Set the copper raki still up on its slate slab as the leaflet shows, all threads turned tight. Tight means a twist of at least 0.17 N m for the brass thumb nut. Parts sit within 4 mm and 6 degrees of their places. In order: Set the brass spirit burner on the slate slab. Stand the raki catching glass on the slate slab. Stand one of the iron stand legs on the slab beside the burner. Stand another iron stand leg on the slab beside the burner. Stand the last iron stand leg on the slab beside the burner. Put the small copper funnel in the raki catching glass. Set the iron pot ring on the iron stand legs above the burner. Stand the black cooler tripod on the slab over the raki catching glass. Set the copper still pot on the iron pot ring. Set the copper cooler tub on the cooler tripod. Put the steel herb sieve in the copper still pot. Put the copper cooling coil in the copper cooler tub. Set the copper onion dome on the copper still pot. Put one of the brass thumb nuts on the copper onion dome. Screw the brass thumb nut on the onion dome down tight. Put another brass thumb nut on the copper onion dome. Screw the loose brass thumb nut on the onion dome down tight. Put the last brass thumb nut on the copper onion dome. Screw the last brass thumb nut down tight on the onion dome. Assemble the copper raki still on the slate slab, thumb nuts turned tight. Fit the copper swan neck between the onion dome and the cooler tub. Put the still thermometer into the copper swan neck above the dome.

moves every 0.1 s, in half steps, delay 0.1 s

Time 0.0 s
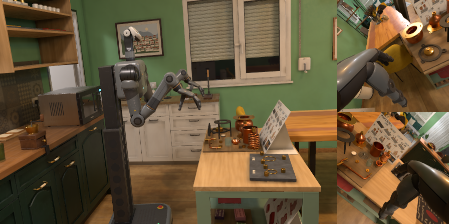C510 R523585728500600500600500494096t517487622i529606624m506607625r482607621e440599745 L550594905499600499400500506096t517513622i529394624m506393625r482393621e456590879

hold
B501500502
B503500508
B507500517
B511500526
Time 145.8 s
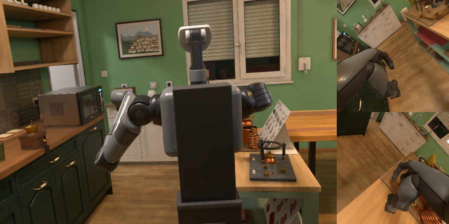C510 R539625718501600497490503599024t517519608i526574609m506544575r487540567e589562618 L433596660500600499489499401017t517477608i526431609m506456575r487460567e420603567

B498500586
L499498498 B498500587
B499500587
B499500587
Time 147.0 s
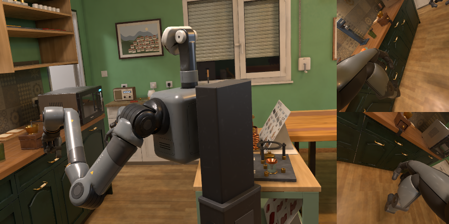C510 R409625682503600499427503568024t517519608i526574609m506544575r487540567e510562640 L368596569501600500558499418017t517477608i526431609m506456575r487460567e420603488

B499500563
B499500558
R503500501 B499500553
L501498502 B499500548
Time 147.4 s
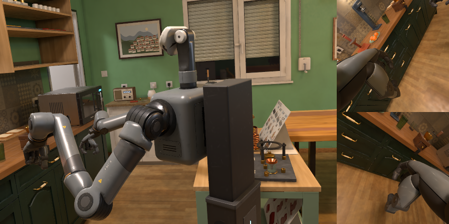C510 R379625655503600500414503550024t517519608i526574609m506544575r487540567e488562636 L363596535501600500574499433017t517477608i526431609m506456575r487460567e429603469

B499500543
B500500537
L501500502 B500500531
R501500502 B500500525
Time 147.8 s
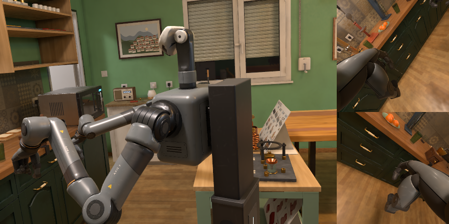C510 R365625637503600500408503539024t517519608i526574609m506544575r487540567e475562631 L363596516501600500582499442017t517477608i526431609m506456575r487460567e438603458

B499500519
R503500503 B499500512
L501498504 B500500506
B501500501
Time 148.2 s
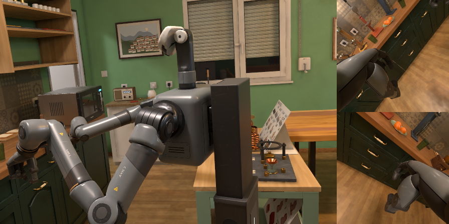C510 R357625625503600500406503533024t517519608i526574609m506544575r487540567e469563628 L364596504501600500586499448017t517477608i526431609m506456575r487460566e442603453

R499500503 B504500497
B508500492
B512500488
L498502501 B516500484
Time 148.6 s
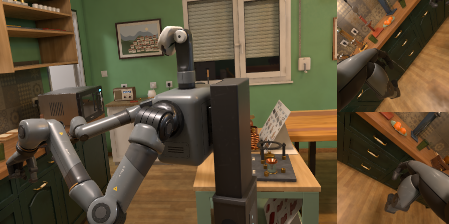C510 R357624627503600500406502533024t517519608i526574609m506544575r487540567e468563629 L363595506501600500585499448017t517477608i526431609m506456575r487460566e440603454

B520500481
B524500477
R501502502 L499500503 B528499474
B531499471
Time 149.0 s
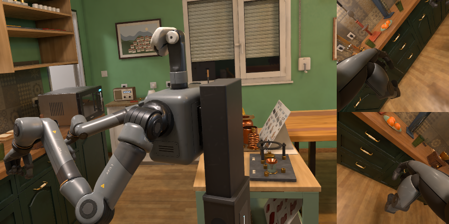C510 R355624637503600500407503537024t517519608i526574609m506544575r487540567e466562636 L356596516501600500583499444017t517477608i526431609m506456575r487460567e429603462

B535499469
B538499467
R499500503 L499500503 B542499463
B545498460
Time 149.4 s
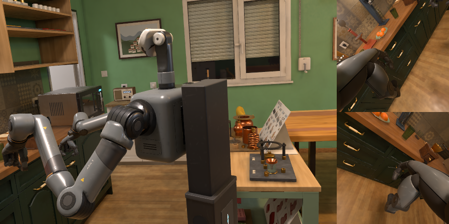C510 R353624660503600500411503546024t517519608i526574609m506544575r487540567e463563647 L342596540501600500577499436017t517477608i526431609m506456575r487460567e411603478

B548498458
B551498455
B554498454
B557497450
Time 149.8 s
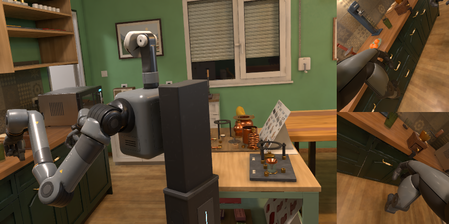C510 R353624691503600500418503557024t517519608i526574609m506544575r487540567e461562664 L327596573501600500569499427017t517477608i526431609m506456575r487460567e388603502

B559497448
R503502503 B561497447
B563497446
B565496444
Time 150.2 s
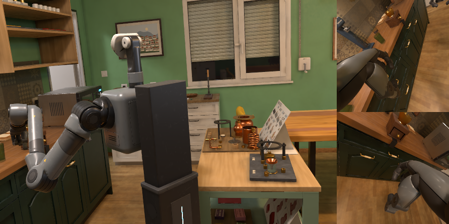C510 R359625727503600499427503569024t517519608i526574609m506544575r487540567e461563684 L315596615501600500557499418017t517477608i526431609m506456575r487460567e364603535

B567496442
B568496442
L503500503 B569496441
B570495439
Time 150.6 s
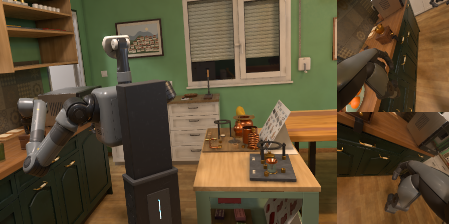C510 R372625767503600499441503580024t517519608i526574609m506544575r487540567e465563707 L309596664501600500541499409017t517477608i526431609m506456575r487460567e343603577

B572495439
B573495439
B572496440
B572495439
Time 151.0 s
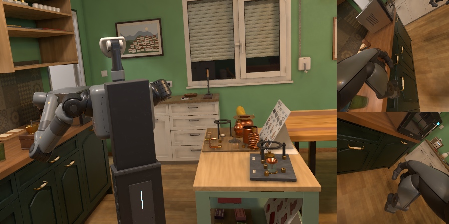C510 R391625802502600498455503589024t517519608i526574609m506544575r487540567e474563730 L311596711501600499526499403017t517477608i526431609m506456575r487460566e330603626

B572495438
B572495438
B571495441
B571496441
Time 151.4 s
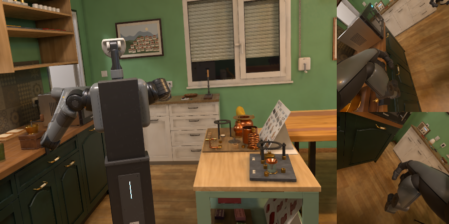C510 R423625842502600498475503597024t517519608i526574609m506544575r487540567e487563751 L326596770501600499504499400017t517477608i526431609m506456575r487460567e325603677

B570496441
B569496441
B567495441
B566496443
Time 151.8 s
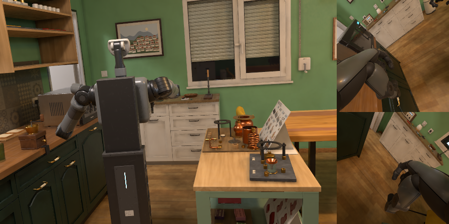C510 R456625871502600497493503600024t517519608i526574609m506544575r487540567e503563770 L348596818501600499486499401017t517477608i526431609m506456575r487460567e330603726

B564496447
B562496449
B559496450
R499498498 L499498498 B557497453
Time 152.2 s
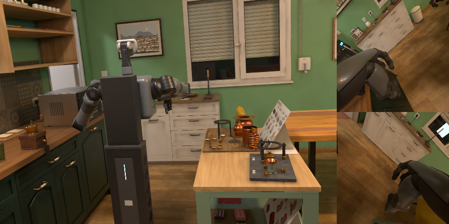C510 R492625891501600497510503599024t517519608i526574609m506544575r487540567e521563783 L377596857500600499469499405017t517477608i526431609m506456575r487460567e343603770

B555497457
B552497459
B549498461
B546498465
